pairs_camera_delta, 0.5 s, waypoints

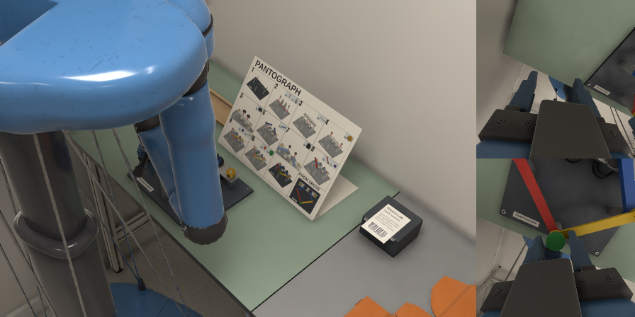R -207 35 1706, 4 54 84, 97 16 -15, 42. L -394 -157 1832, 0 70 71, 88 34 -33, 60. Base. Camera 2146, 0 -70 -72

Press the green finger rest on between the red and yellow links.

R: position x=+19 y=-21 z=-33 rotation rx=-1.0 ry=-0.7 rz=-0.7 grip=+18 | L: position x=+0 y=+0 z=+0 | base forward=+0 left=+0 turn_left=+0.0
